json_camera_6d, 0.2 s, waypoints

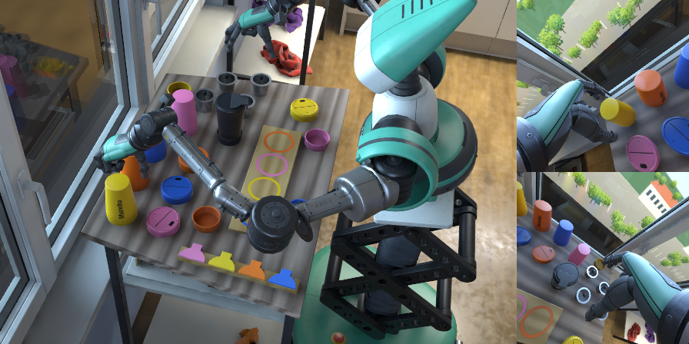R -20 -320 1766, -5 69 72, -97 -20 12, 96, tips 15 -12 123, 24 105 124, 6 106 125, -10 40 66, -22 39 60. L -315 -5 1591, -4 69 73, 97 20 -15, 80, tips 15 1 124, 24 -94 126, 6 -94 125, -10 -40 66, -21 -39 60. Base. Camera 1333, 5 -69 -72
{"right": {"position": [-0.020, -0.320, 1.766], "rotation": [-0.230, 0.698, -0.678, -0.972, -0.201, 0.122], "gripper": 0.096, "thumb": [0.015, -0.012, 0.123], "index": [0.024, 0.105, 0.124], "middle": [0.006, 0.106, 0.125], "ring": [-0.010, 0.040, 0.066], "little": [-0.022, 0.039, 0.060]}, "left": {"position": [-0.315, -0.005, 1.591], "rotation": [0.249, -0.697, 0.673, 0.968, 0.205, -0.146], "gripper": 0.080, "thumb": [0.015, 0.001, 0.124], "index": [0.024, -0.094, 0.126], "middle": [0.006, -0.094, 0.125], "ring": [-0.010, -0.040, 0.066], "little": [-0.021, -0.039, 0.060]}, "base": [0.000, 0.000, 0.000]}

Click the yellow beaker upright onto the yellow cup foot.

{"right": {"position": [-0.020, -0.320, 1.766], "rotation": [-0.229, 0.698, -0.678, -0.972, -0.200, 0.122], "gripper": 0.096, "thumb": [0.015, -0.012, 0.123], "index": [0.024, 0.105, 0.124], "middle": [0.005, 0.106, 0.125], "ring": [-0.010, 0.040, 0.067], "little": [-0.021, 0.039, 0.060]}, "left": {"position": [-0.338, 0.002, 1.602], "rotation": [0.247, -0.696, 0.674, 0.968, 0.211, -0.137], "gripper": 0.080, "thumb": [0.015, 0.001, 0.124], "index": [0.024, -0.094, 0.126], "middle": [0.006, -0.094, 0.125], "ring": [-0.010, -0.040, 0.066], "little": [-0.021, -0.039, 0.060]}, "base": [0.000, 0.000, 0.000]}
